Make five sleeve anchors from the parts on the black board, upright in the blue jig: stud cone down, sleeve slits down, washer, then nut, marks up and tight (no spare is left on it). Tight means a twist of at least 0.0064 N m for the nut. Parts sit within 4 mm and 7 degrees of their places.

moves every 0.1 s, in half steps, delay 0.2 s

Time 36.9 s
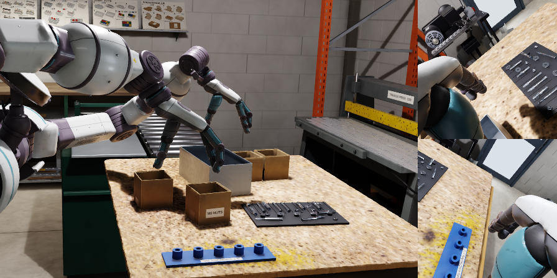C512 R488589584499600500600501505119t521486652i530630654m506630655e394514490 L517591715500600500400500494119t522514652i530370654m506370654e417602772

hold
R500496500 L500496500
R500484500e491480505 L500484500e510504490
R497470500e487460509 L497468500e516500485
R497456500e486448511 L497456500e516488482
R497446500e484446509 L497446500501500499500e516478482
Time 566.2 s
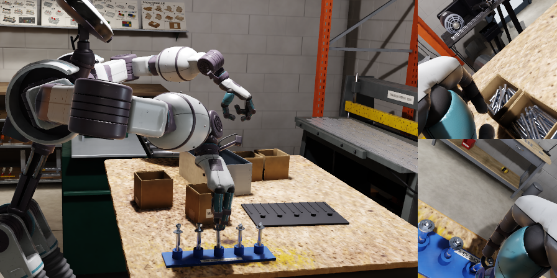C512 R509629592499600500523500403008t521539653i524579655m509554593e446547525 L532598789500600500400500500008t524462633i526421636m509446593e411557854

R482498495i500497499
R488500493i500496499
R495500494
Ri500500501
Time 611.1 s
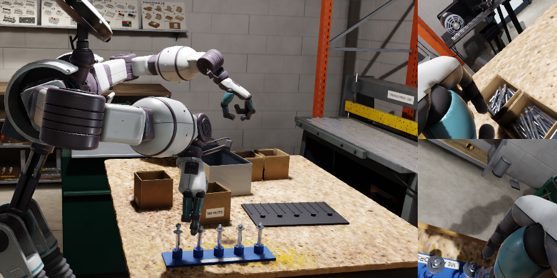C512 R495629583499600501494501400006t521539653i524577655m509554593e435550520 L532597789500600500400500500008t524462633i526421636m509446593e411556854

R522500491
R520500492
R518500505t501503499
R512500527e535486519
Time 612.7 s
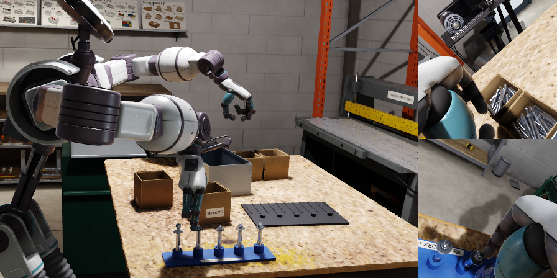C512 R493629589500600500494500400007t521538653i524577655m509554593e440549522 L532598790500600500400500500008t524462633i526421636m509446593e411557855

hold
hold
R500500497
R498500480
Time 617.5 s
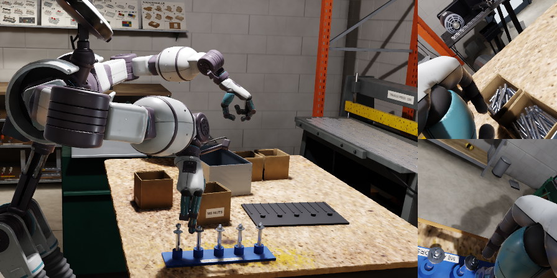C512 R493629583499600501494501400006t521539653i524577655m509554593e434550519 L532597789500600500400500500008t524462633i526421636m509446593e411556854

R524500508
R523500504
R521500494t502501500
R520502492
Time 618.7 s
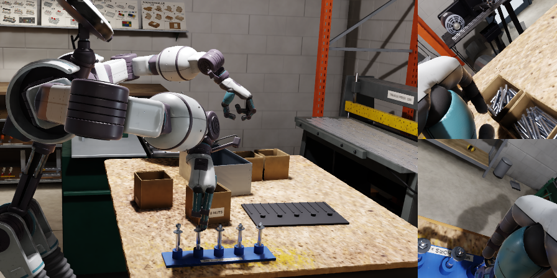C512 R498629590500600500494500400006t521539654i524577655m509554593e444547524 L532598790500600500400500500008t524462633i526421636m509446593e411556854

R481502506
R479500506
R480498499i500498500
R487500495i500497500
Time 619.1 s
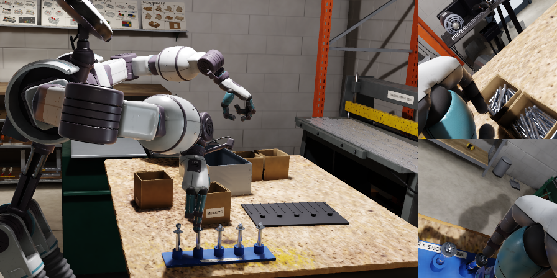C512 R494629590499600500494500400007t521539653i523579655m509554593e442548523 L532598789500600500400500500008t524462633i526421636m509446593e411556854

Ri500499500
hold
hold
hold
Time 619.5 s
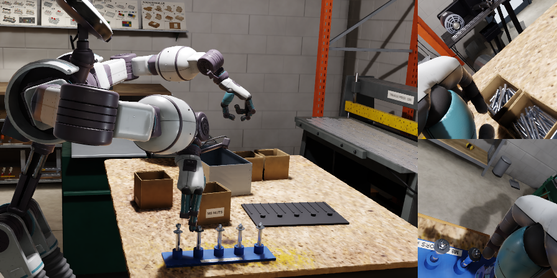C512 R492629589500600500494500400006t521539653i524577655m509554593e440549522 L532597789500600500400500500008t524462633i526421636m509446593e411556854

R499498482
R498498463
R505500465500502500500
R515500481
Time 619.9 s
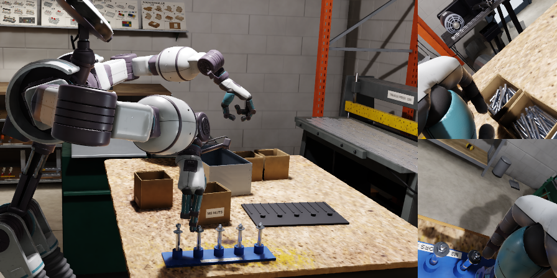C512 R493629586499600500494500400006t521539653i524577655m509554593e436550520 L532598790500600500400500500008t524462633i526421636m509446593e411556854

R523500498
R524500508
R523500504
R520500492t502500500e507492504
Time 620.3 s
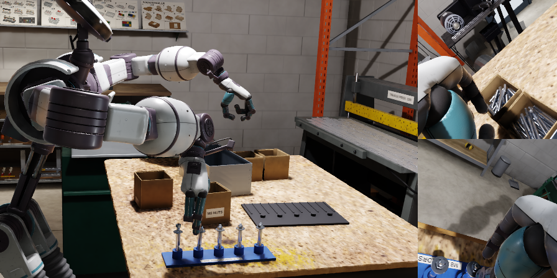C512 R496629584499600500493500400007t520539654i524577655m509554593e437550521 L532598789500600500400500500008t524462633i526421636m509446593e411556854

R520502492
R517500503
R512500524
R503500538
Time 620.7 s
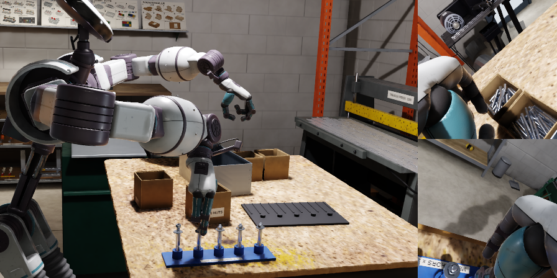C512 R500629583499600500493500400007t522538654i524577655m509554593e439549522 L532597789500600500400500500008t524462633i526421636m509446593e411556854

R490500534
R481500518
R479500504
R479500495
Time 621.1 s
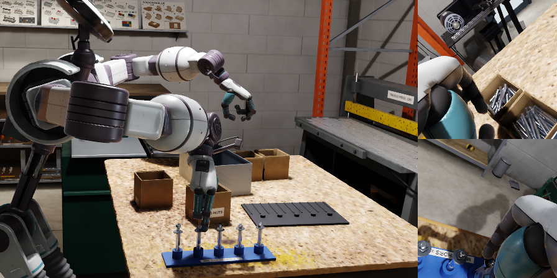C512 R499629590499600500493500400007t522538654i524577655m509554593e444548524 L532598790500600500400500500008t524462633i526421636m509446593e411556854

R482502498
R483502505i500499499
R481500504e494496500
R482500495
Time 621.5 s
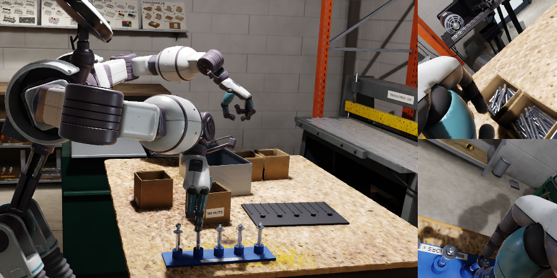C512 R495629589500600500493500400008t522538654i523579655m509554593e442549523 L532597789500600500400500500008t524462633i526421636m509446593e411556854

R485500478
R490502463
R504500466
R518500481
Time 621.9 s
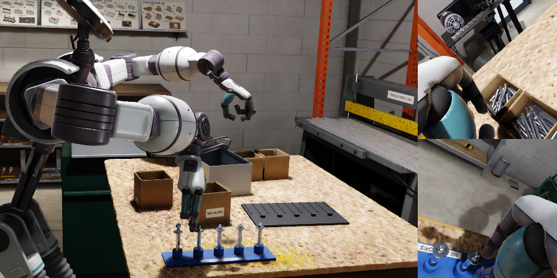C512 R492629586499600500493500400007t522538654i524577655m509554593e436550520 L532598790500600500400500500008t524462633i526421636m509446593e411556854

R524500499
R524500508
R523500504t499500500
R521500494
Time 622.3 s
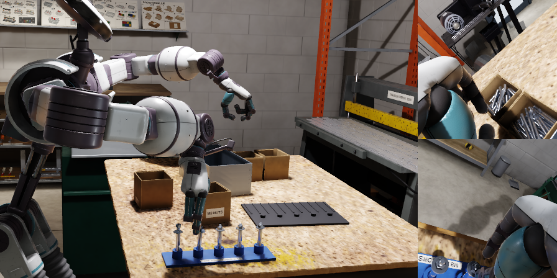C512 R496629584499600500493500400007t521538654i524577655m509554593e437550521 L532598789500600500400500500008t524462633i526421636m509446593e411556854

R520500492t501501499
R518500502
R512500524t501501500e531488515
R503500538e538482520
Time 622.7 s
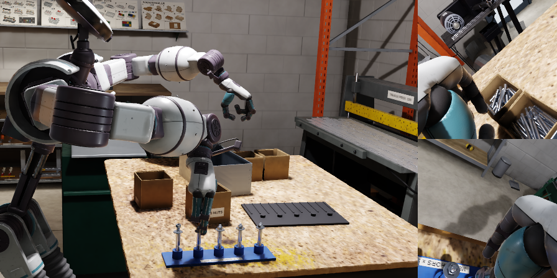C512 R500629583499600500493500400007t521539653i524577654m509554593e439549522 L532597789500600500400500500008t524462633i526421636m509446593e411556854

R492500535e526490514
R481498518
R477500502
R479502492
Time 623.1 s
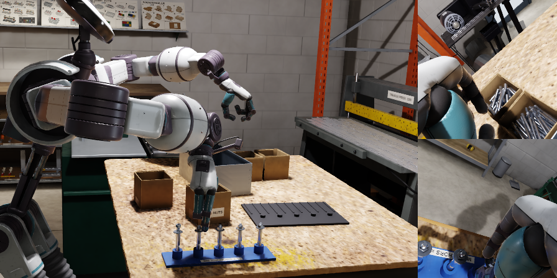C512 R499629590500600500493500400007t522539653i524577654m509554593e445547524 L532598790500600500400500500008t524462633i526421636m509446593e411557855

R482502498
R481502506i500500501
R481502506
R480502497i500498500
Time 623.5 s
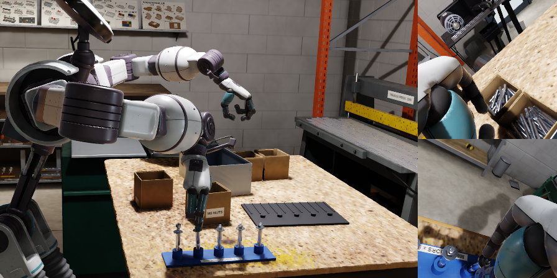C512 R495629589500600500493500400008t522539653i524580655m509554593e442548523 L532597789500600500400500500008t524462633i526421636m509446593e411557854

R484500477
R491500462
R504500466
R518500481
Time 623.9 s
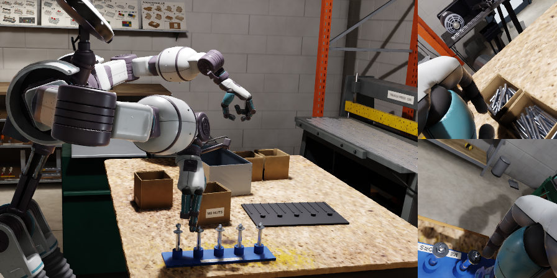C512 R492629586499600500493500400007t522539653i524577655m509554593e436550520 L532598790500600500400500500008t524462633i526421636m509446593e411557855

R524500499
R525500509e522488509
R523500504e517488509 Le500500500
R520500492
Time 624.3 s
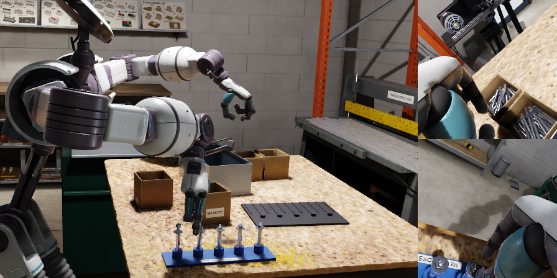C512 R496629584499600500493500400007t521539653i524577655m509554593e437549521 L532598789500600500400500500008t524462633i526421636m509446593e411557854

R520498492
R517506503
R513500523
R506498538
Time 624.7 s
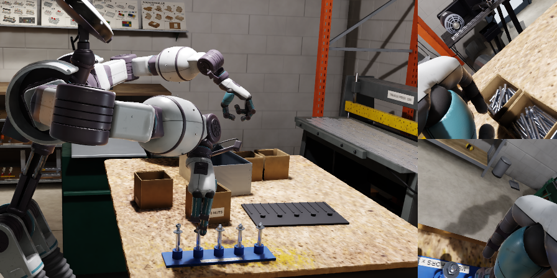C512 R500629583499600500493500400007t522539653i524577655m509554593e440549522 L532597789500600500400500500008t524462633i526421636m509446593e411557854

R490500534
R481500518
R477500502
R479500495
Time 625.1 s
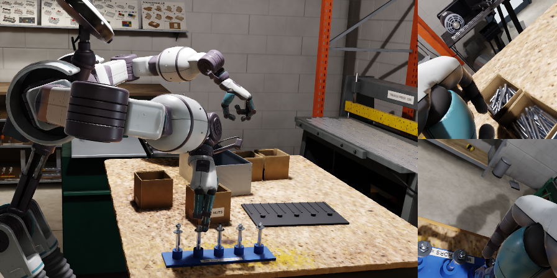C512 R499629590499600500493500400007t522539653i524577655m509554593e444548524 L532598790500600500400500500008t524462633i526421636m509446593e411557855

R482500498
R483500505
R483500505i500498499e494496497
R482500501e490496495
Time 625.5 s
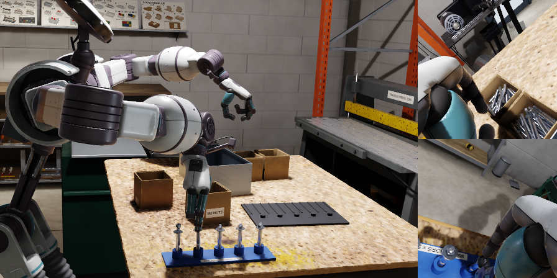C512 R495629589500600500493500400007t522539653i524579655m509554593e442549523 L532597789500600500400500500008t524462633i526421636m509446593e411557854

R486500497
hold
hold
Ri500501501
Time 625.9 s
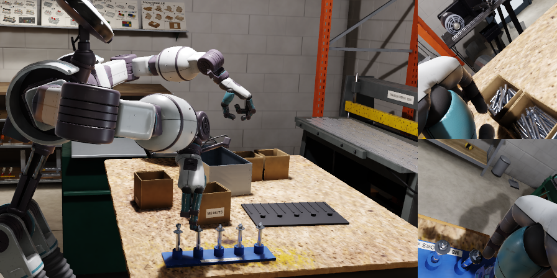C512 R492629589499600500493500400006t522539653i524577654m509554593e441548522 L532597789500600500400500500008t524462633i526421636m509446593e411557855

hold
hold
R498500480
R498500463
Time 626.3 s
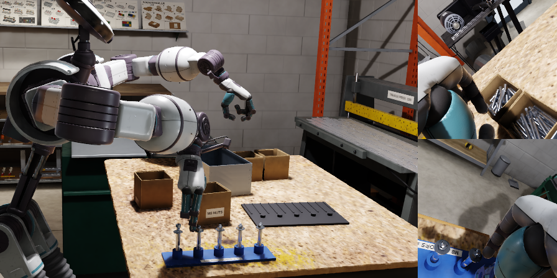C512 R493629589499600500493500400007t522539653i524578655m509554593e441548522 L532598789500600500400500500008t524462633i526421636m509446593e411557854

R505500465
R515500481
R523500498
R524500508
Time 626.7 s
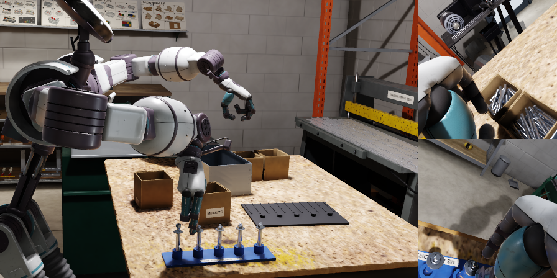C512 R494629583499600500493500400007t522539653i524578655m509554593e435550520 L532597789501600500400501500008t524462633i526421636m509446593e411557854

R523500504
R521500494
R521500494
R518502502e517490509
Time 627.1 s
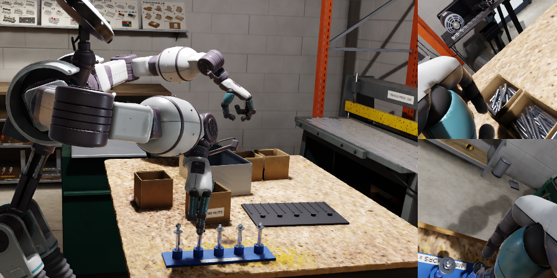C512 R499629584499600500493500400008t521538654i524578655m509554593e438550521 L532598790500600500400500500008t524462633i526421636m509446593e411557855

R511502523e531486518
R503500538e536490518
R492500535e525492512
R481502518
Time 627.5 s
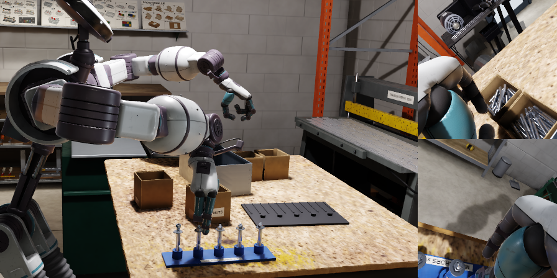C512 R501629586499600500493500400007t522539653i524578655m509554593e441548523 L532597789501600500400501500008t524462633i526421636m509446593e411556854

R480492502
R478504494
R482502498
R481502506i500499499
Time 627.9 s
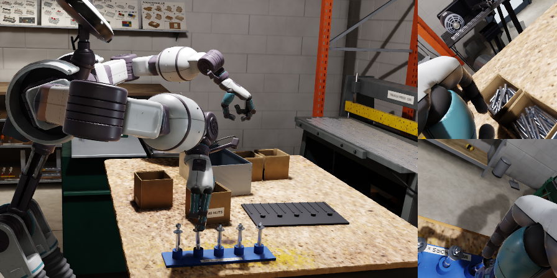C512 R498629589500600500493500400007t522539653i524578655m509554593e444547524 L532598790500600500400500500008t524462633i526421636m509446593e411556854

R480502505
R479502498
R484500477500500500500
R491500462
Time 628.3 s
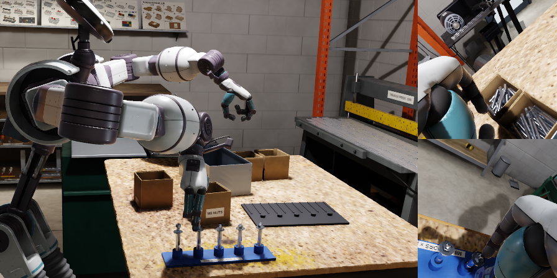C512 R493629589499600500493500400007t522539653i524577655m509554593e441549522 L532598790500600500400500500008t524462633i526421636m509446593e411557854

R507500466
R519500482
R524500499
R524500508e521488511
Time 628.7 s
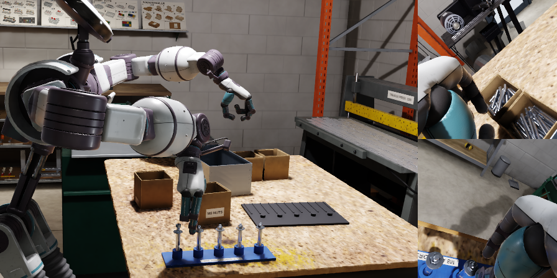C512 R494629583499600500493500400007t522539653i524577655m509554593e435551520 L532597789501600500400501500008t524462633i526421636m509446593e411556854

R521500502
R520500492t501500500
R520502492
R520502503
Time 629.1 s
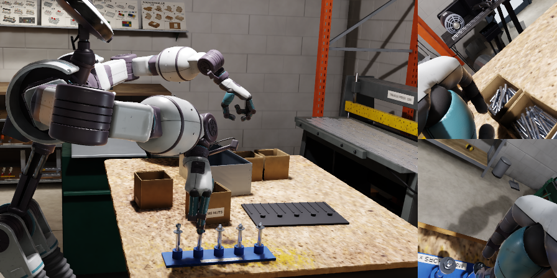C512 R498629584499600500493500400008t521537654i524577655m509554593e438549521 L532598790500600500400500500008t524462633i526421636m509446593e411556854

R513500523
R503498538
R490498534
R480500519
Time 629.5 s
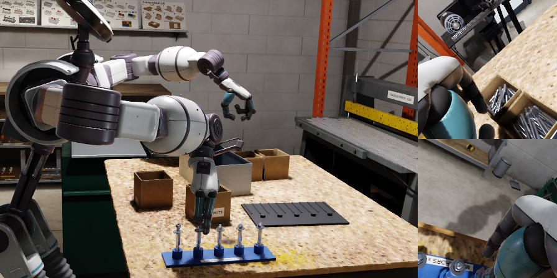C512 R501629587500600500493500400007t521538654i524577655m509554593e443548524 L532598789500600500400500500008t524462633i526421636m509446593e411556854

R477500502
R480500494
R482502498e492496497
R483502505
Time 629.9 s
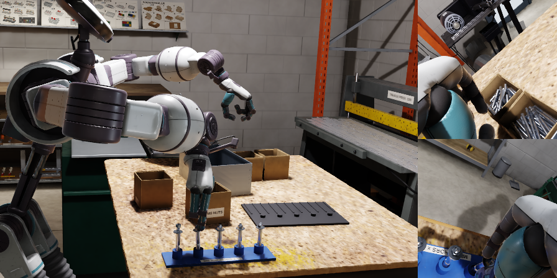C512 R497629589500600500493500400007t521538654i524577655m509554593e443548523 L532597789500600500400500500008t524462633i526421636m509446593e411556854

R481502506
R480502497i499498500
R484500477
R491500462
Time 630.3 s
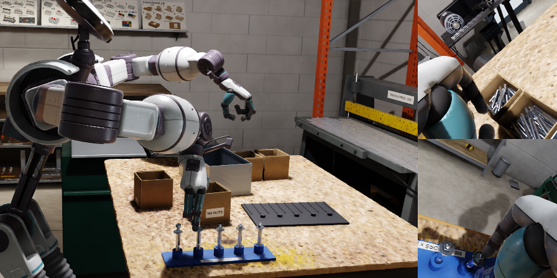C512 R493629589500600500493500400007t521538653i524578655m509554593e441548522 L532598790500600500400500500008t524462633i526421636m509446593e411556854

R504500466
R518500481
R524500499
R525500509
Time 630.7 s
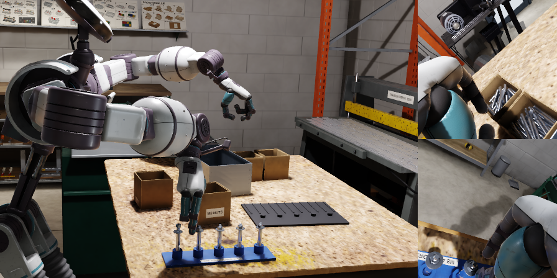C512 R493629583500600500493500400007t522538653i523577655m509554593e435550520 L532597789501600500400501500008t524462633i526421636m509446593e411556854

R523500504
R520500492
R520500492
R518502505e518488510
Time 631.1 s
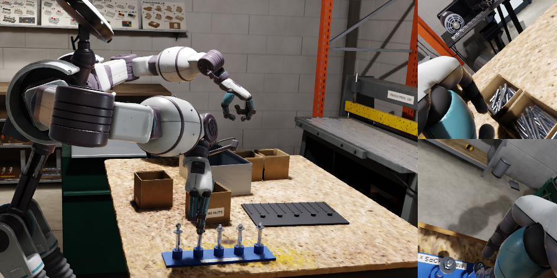C512 R499629583499600500493500400008t521538654i523577655m509554593e438550521 L532598790500600500400500500008t524462633i526421636m509446593e411556855

R512502524 Le500502500
R504500537e535488517
R489504532e525494512
R482492519e507490507
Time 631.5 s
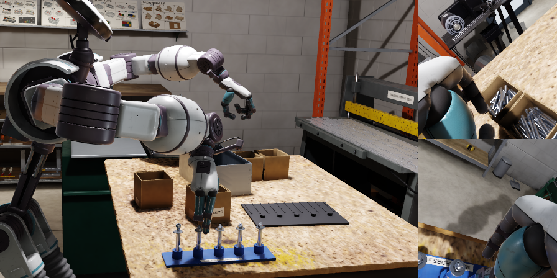C512 R501630587499600500493500400007t521538654i523577655m509554593e444548524 L532599789500600500400500500008t524462633i526421636m509446593e411557854

R476498503e493498498 Le500492500
R479502495
R482506498
R484500507i500499500
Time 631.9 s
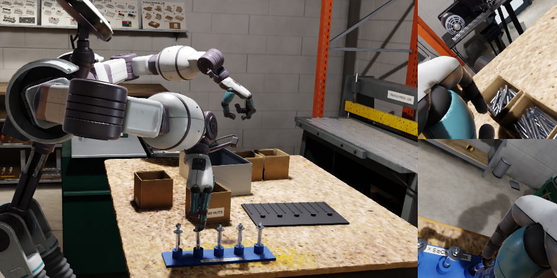C512 R497629589500600500493500400008t522538654i523578655m509554593e443548524 L532598789500600500400500500008t524462633i526421636m509446593e411557854

R480502505
R480500499
R486498497
hold
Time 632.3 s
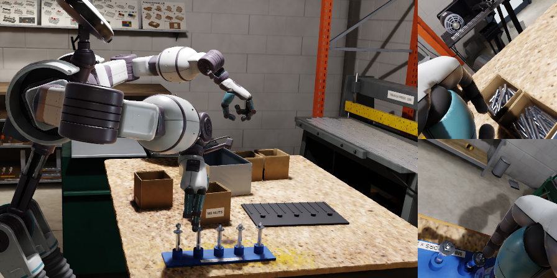C512 R493629589500600500493500400008t522538653i523578655m509554593e441548523 L532598790500600500400500500008t524462633i526421636m509446593e411557854

hold
hold
hold
R500500500
